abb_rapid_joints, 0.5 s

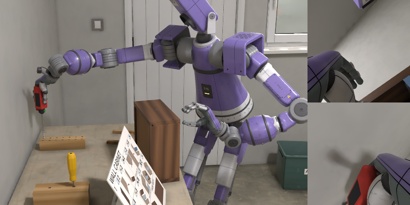R joints 93 59 -61 66 34 -94 109, 554 -586 235, 23 -11 -97, -26 -96 5, 32, tips -5 22 121, 21 65 124, 5 73 126, -15 68 122. L joints 16 58 -48 123 -133 -59 155, 357 102 252, 82 -58 0, 3 3 -100, 34, tips 15 -22 124, 21 -71 126, 4 -71 126, -12 -72 122. Torso joints 446. Base. Camera 1644 1007 791, -74 -61 -29, -64 77 -1
T_ROB_R: MoveAbsJ [92.9,59.4,-61.0,66.1,33.9,-94.3,109.3], vmax, fine, tool0;
T_ROB_R: g_MoveTo 32.3;
T_ROB_R: Set_thumb [-4.7,21.7,120.7];
T_ROB_R: Set_index [21.3,64.8,124.3];
T_ROB_R: Set_middle [5.1,73.3,126.1];
T_ROB_R: Set_ring [-14.6,67.9,121.8];
T_ROB_L: MoveAbsJ [16.2,57.7,-48.5,122.8,-133.2,-58.8,154.9], vmax, fine, tool0;
T_ROB_L: g_MoveTo 34.3;
T_ROB_L: Set_thumb [14.8,-21.9,124.2];
T_ROB_L: Set_index [21.1,-71.3,125.5];
T_ROB_L: Set_middle [4.2,-71.1,125.6];
T_ROB_L: Set_ring [-12.4,-71.9,121.9];
Set_torso [445.8];
Set_base [0.0,0.0,0.0];

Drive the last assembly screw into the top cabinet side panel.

T_ROB_R: MoveAbsJ [95.6,59.4,-60.0,66.4,33.5,-97.1,106.9], vmax, fine, tool0;
T_ROB_R: g_MoveTo 17.7;
T_ROB_R: Set_thumb [8.8,69.6,100.8];
T_ROB_R: Set_index [20.3,38.8,112.3];
T_ROB_R: Set_middle [4.7,54.0,118.6];
T_ROB_R: Set_ring [-11.3,58.8,119.9];
T_ROB_L: MoveAbsJ [16.2,57.7,-48.5,122.7,-133.2,-58.9,154.9], vmax, fine, tool0;
T_ROB_L: g_MoveTo 34.2;
T_ROB_L: Set_thumb [15.0,-22.1,124.0];
T_ROB_L: Set_index [21.3,-71.6,125.6];
T_ROB_L: Set_middle [4.2,-71.2,125.6];
T_ROB_L: Set_ring [-12.8,-72.2,121.6];
Set_base [-0.2,0.0,0.0];
